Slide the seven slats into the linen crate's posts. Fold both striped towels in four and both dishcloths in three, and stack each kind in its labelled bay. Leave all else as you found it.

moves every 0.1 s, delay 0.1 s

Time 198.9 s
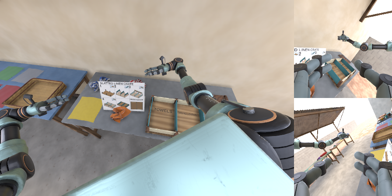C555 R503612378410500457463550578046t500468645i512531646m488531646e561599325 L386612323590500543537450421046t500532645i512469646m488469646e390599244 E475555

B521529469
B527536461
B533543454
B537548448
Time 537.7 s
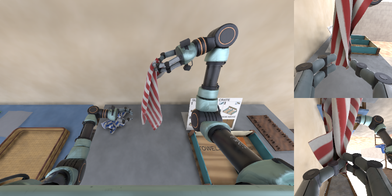C548 R509552339408539492512508401000t500497642i512507644m488507645e564597302 L473650339598522504504500400027t500523645i512479647m488479647e422628258 E500548

L514520488500498506500
L509513492500499504500
L504506495
hold
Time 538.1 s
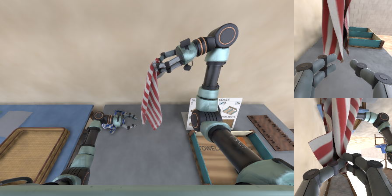C548 R510552339408539492512508401000t500497642i512507644m488507645e564597302 L479659334595530507507500400027t500523645i512479647m488479647e427631251 E500548

hold
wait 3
L500500500
hold
hold
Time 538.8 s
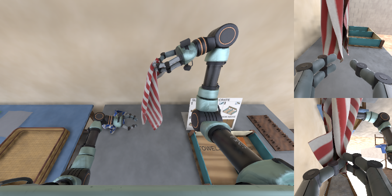C548 R510552339408539492512508401000t500497642i512507644m488507645e564597302 L479659334595531507507500400027t500523645i512479647m488479647e427631251 E500548

hold
L504500499
L508502500
L513504500
L517504500
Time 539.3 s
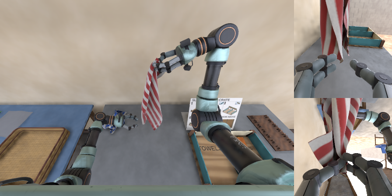C548 R510552339408539492512508401000t500497642i512507644m488507645e564597302 L480660334595531507507500400027t500523645i512479647m488479647e429631251 E500548

L518505501500500501500
L518505501
L518506501
L518506500
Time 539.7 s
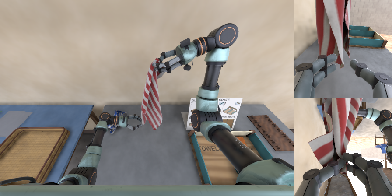C548 R510552339408539492512508401000t500497642i512507644m488507645e564597302 L488662335595531507507500400027t500523645i512479647m488479647e434632252 E500548

L514504500
L509502500
L505501499
hold
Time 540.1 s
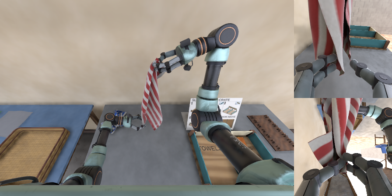C548 R510552339408539492512508401000t500497642i512507644m488507645e564597302 L494664335595531507507500400027t500523645i512479647m488479647e439632253 E500548

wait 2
R500499499
Lt500498500i500502500m500502500
Lt500495500i500505500m500505500
L500499499i500505500m500505500
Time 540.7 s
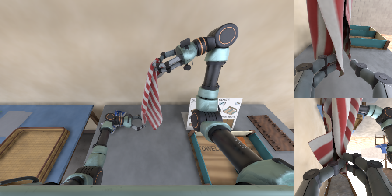C548 R510552339408539492512508401000t500497642i512507644m488507645e564596302 L494665335595531507507500400025t500522645i512480647m488480647e440632253 E500548

Lt500495500i500505500m500506500
Lt500495500i500505500m500506500
Lt500495500i500505500m500506500
Lt500495500i500506500m500506500
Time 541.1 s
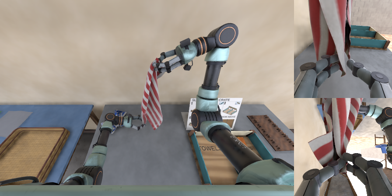C548 R510552339408539492512508401000t500497642i512507644m488507645e564596302 L494665335595531507507500400012t500515645i512486647m488487647e440632253 E500548

Lt500495500i500506500m500506500
Lt500495500i500506500m500506500
Lt500495500i500506500m500506500
Lt500495500i500506500m500506500
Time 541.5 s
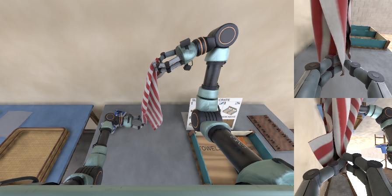C548 R510552339408539492512508401000t500497642i512507644m488507645e564596302 L494665335595531507507500400000t500509645i512493647m488493647e440632253 E500548

Lt500495500i500506499m500506499
Lt500494499i500505499
Lt500495498i500504498
Lt500484492i500513494m500515493
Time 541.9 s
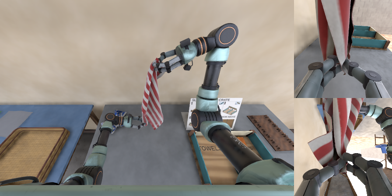C548 R510552339408539492512508401000t500497642i512507644m488507645e564596302 L494665335595531507507500400000t500508647i512496648m488495648e440632253 E500548

Lt500474484i500522488m500523487
Lt500469479i500525485m500527484
hold
hold
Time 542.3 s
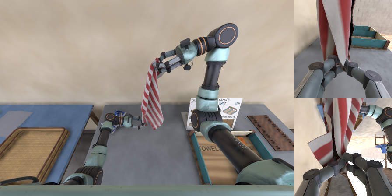C548 R510552339408539492512508401000t500497642i512507644m488507645e564596302 L494665335595531507507500400000t500506645i512497647m488498647e440632253 E500548

Lm500524486
hold
hold
hold
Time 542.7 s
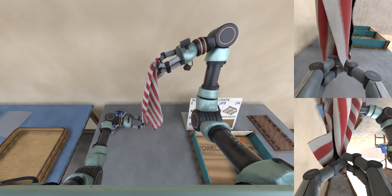C548 R510552339408539492512508401000t500497642i512507644m488507645e564596302 L494665335595531507507500400000t500506645i512497647m488498647e440632253 E500548

hold
hold
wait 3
B495499500
B484496500
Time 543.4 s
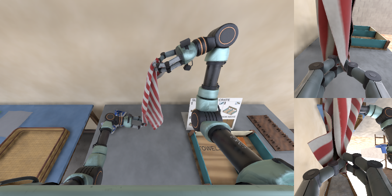C548 R510552339408539492512508401000t500497642i512507644m488507645e564596302 L494665335595531507507500400000t500506645i512497647m488498647e440632253 E500548

L500499498500500500500 B470493500
B458489499
B448487499
B442485499
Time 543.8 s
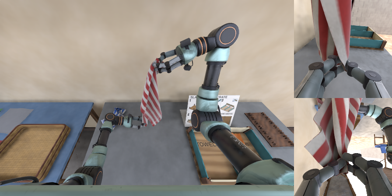C548 R510552338408539492512507401000t500496642i512507644m488507645e564596300 L495665334595531506507499400000t500506645i512497647m488498647e440632251 E500548

B440485499
B443486500
L500500501 B449488500
B460490499
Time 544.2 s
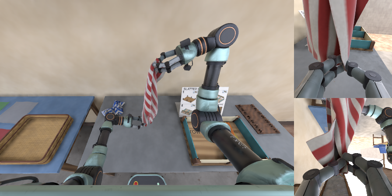C548 R510552339408539492512508401000t500496642i512507644m488507645e564597302 L494665335595531507507500400000t500506645i512497647m488498647e439632253 E500548

B471493499
B485497500
hold
hold
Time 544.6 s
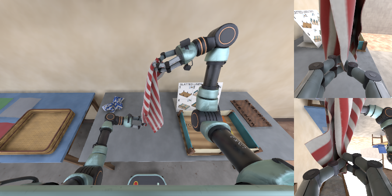C548 R509551340408539492512508401000t500497642i512507644m488507645e563597304 L494664336595532507507500400000t500506645i512497647m488498647e439632255 E500548

hold
hold
hold
hold
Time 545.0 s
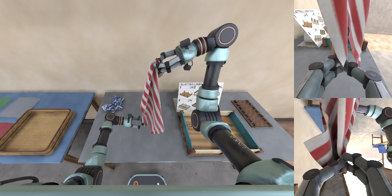C548 R510552339408539492512507401000t500496642i512507644m488507645e564596302 L495665335595531507507500400000t500506645i512497647m488498647e440632252 E500548

hold
hold
hold
R504500498500501500500 L495497500501500501500
